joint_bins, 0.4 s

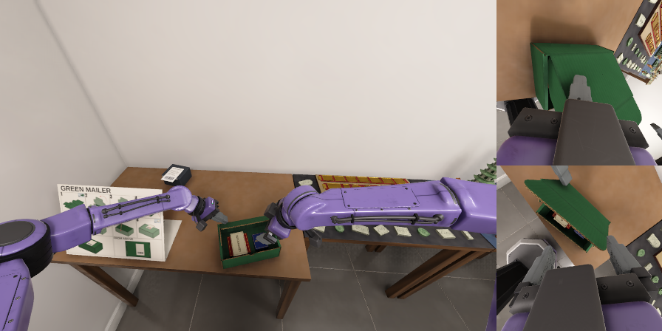R joints 120 48 61 130 -85 -63 42, 452 -84 272, 40 26 -88, 83 -51 22, 94. L joints 90 39 66 87 -43 -42 45, 562 70 146, 11 -63 -77, 12 -76 64, 0. Torso joints 837. Base. Camera 136 -4 765, 78 -4 -63, -5 -100 0

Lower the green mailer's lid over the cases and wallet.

129 90 142 96 190 104 72 255 128 128 128 128 128 128 128 1 128 128 128 128
